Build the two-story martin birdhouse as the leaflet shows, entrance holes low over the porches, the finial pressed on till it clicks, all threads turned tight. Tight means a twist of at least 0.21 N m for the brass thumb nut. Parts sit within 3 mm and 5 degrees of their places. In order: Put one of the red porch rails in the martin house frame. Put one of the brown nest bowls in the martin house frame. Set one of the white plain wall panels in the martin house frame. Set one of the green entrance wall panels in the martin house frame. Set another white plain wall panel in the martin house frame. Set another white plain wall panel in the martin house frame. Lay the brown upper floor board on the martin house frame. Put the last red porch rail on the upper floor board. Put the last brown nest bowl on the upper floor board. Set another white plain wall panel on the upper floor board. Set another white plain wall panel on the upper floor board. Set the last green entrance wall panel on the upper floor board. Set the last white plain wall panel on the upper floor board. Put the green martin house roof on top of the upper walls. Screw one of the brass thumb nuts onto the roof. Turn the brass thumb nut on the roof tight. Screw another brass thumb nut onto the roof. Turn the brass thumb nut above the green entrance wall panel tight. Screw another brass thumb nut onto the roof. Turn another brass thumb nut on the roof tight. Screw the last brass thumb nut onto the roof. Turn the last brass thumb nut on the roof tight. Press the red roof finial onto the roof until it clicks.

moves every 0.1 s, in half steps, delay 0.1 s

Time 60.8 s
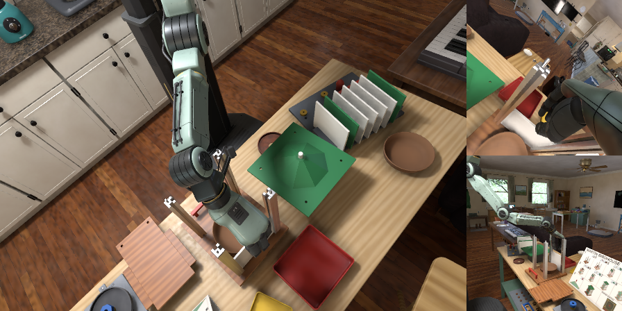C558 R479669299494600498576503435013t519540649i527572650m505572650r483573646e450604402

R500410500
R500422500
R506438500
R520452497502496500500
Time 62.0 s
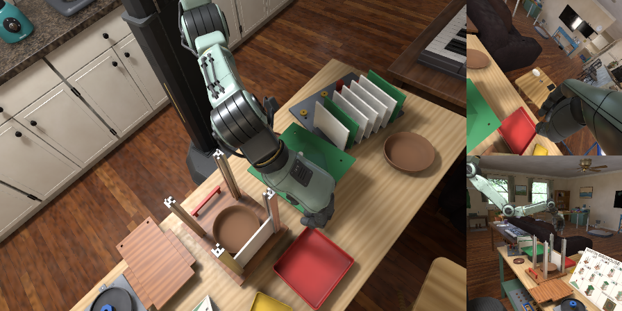C558 R514641305492599494589505454013t519540649i527572650m505573650r483573646e466598399

R605518565498476500500
R601522572496478498500
R597522576496478498500
R594524580498476498500
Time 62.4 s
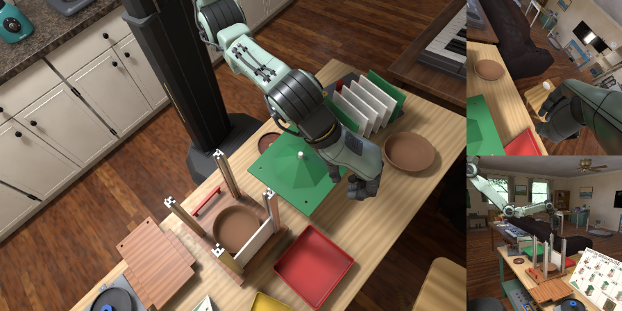C558 R540646321493599490596504473013t519540649i527572650m505573650r483573646e477602407

R590526584498476498500
R584528588498478498500
R580528593498478498500
R576528595498478498500
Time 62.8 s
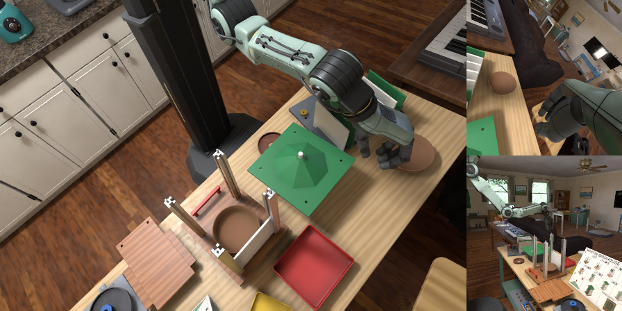C558 R560652340495599487599504490013t519540649i527572650m505573650r483573646e483605416

R572530597498478498500
R569530601498476498500
R565532603498476498500
R559532604498478496500
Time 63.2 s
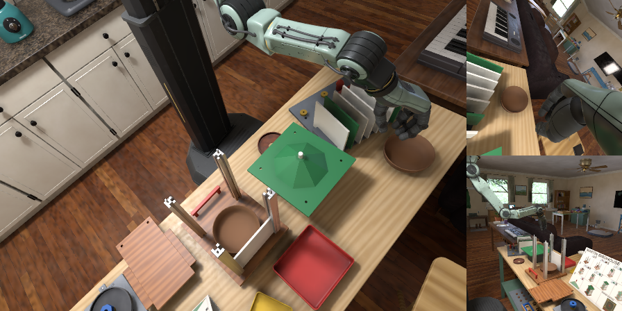C558 R574657359498599485600503506013t519540649i527572650m505573650r483573646e486608423

R553534608498478496500
R549534610498476498500
R545536610500476498500
R539538610500478496500
